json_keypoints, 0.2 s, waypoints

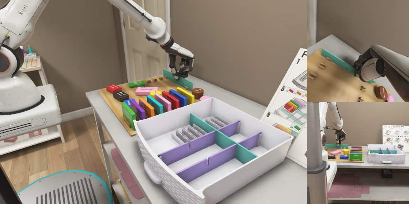R 778 -30 56, 2 1 -100, 100 0 2, 0, tips 21 56 177, 34 76 179, 9 77 178, -14 58 92, -30 56 82. Base. Camera 214 -832 406, 40 80 -45, 88 -47 -5
{"arm": {"points": [775.4, -31.2, 176.3, 767.9, -29.7, 56.1, 787.9, -29.8, 56.5], "thumb": [21.1, 55.8, 176.6], "index": [34.1, 76.2, 178.5], "middle": [8.8, 76.7, 177.9], "ring": [-13.7, 57.6, 91.5], "little": [-30.2, 56.0, 82.4]}, "base": [0.0, 0.0, 0.000]}

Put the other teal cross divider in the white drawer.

{"arm": {"points": [775.6, -30.2, 177.0, 767.9, -29.7, 56.8, 787.9, -29.8, 57.2], "thumb": [23.6, 77.4, 168.2], "index": [31.2, 63.7, 173.5], "middle": [7.8, 67.3, 172.8], "ring": [-14.2, 57.4, 87.7], "little": [-29.3, 56.8, 78.9]}, "base": [-0.1, -0.3, 0.000]}
